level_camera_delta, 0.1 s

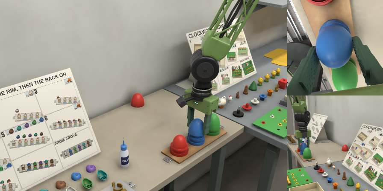R 197 642 974, 0 100 0, -68 0 73, 57. Base. Camera 699, 1 47 88, 100 -1 0

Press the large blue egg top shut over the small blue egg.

R500508500500500500490 B500500500
